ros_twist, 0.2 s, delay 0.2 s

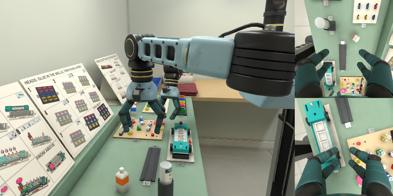R 405 -90 102, 7 31 -95, 97 -24 -1, 26, tips 19 -21 131, 19 21 131, -19 20 131, -19 -20 131. L 453 258 202, 0 0 -100, 100 2 0, 69, tips 19 43 131, 19 -43 131, -19 -43 131, -19 43 131. Base. Camera 345 814 450, 16 -95 -28, -99 -16 -1

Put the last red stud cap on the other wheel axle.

right_twist: {linear: {x: 0.080, y: 0.030, z: -0.026}, angular: {x: 0.02, y: -0.01, z: -0.69}}
right_gripper: {position: 0.024}
right_thumb: {thumb_x: 0.000, thumb_y: 0.000, thumb_z: 0.000}
right_index: {index_x: 0.000, index_y: 0.000, index_z: 0.000}
right_middle: {middle_x: 0.000, middle_y: 0.000, middle_z: 0.000}
right_ring: {ring_x: 0.000, ring_y: 0.000, ring_z: 0.000}
left_twist: {linear: {x: 0.000, y: 0.000, z: 0.000}, angular: {x: 0.00, y: 0.00, z: 0.00}}
left_gripper: {position: 0.070}
left_thumb: {thumb_x: 0.000, thumb_y: 0.000, thumb_z: 0.000}
left_index: {index_x: 0.000, index_y: 0.000, index_z: 0.000}
left_middle: {middle_x: 0.000, middle_y: 0.000, middle_z: 0.000}
left_ring: {ring_x: 0.000, ring_y: 0.000, ring_z: 0.000}
cmd_vel: {linear: {x: 0.000, y: 0.000}, angular: {z: 0.00}}
